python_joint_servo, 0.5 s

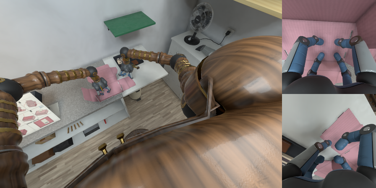R joints 46 62 -93 87 62 -85 -45, 718 -251 57, 1 0 -100, 4 100 0, 14, tips 0 0 178, 34 0 132, 0 34 132, -34 0 132. L joints 18 84 -123 82 88 -56 22, 693 44 21, 0 0 -100, -71 70 0, 54, tips 0 37 179, 37 1 179, 0 -37 179, -38 0 179. Torso joints 523. Base. Camera 92 -35 848, 40 -24 -88, -51 -86 0
right.servo_j([0.811, 1.084, -1.620, 1.519, 1.077, -1.491, -0.789])
right.gripper.move(0.014)
right.move_thumb(0.000, 0.000, 0.178)
right.move_index(0.034, 0.000, 0.132)
right.move_middle(0.000, 0.034, 0.132)
right.move_ring(-0.034, 0.000, 0.132)
left.servo_j([0.310, 1.473, -2.148, 1.430, 1.538, -0.985, 0.385])
left.gripper.move(0.054)
left.move_thumb(0.000, 0.037, 0.179)
left.move_index(0.037, 0.001, 0.179)
left.move_middle(0.000, -0.037, 0.179)
left.move_ring(-0.038, 0.000, 0.179)
torso.move(0.523)
base.move(0.000, 0.000, 0.000)

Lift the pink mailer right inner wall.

right.servo_j([0.942, 1.053, -1.684, 1.620, 1.043, -1.495, -0.797])
left.servo_j([0.308, 1.456, -2.156, 1.414, 1.537, -0.979, 0.373])
left.gripper.move(0.067)
left.move_thumb(0.000, 0.044, 0.181)
left.move_index(0.043, 0.001, 0.181)
left.move_middle(-0.001, -0.042, 0.181)
left.move_ring(-0.041, 0.000, 0.181)
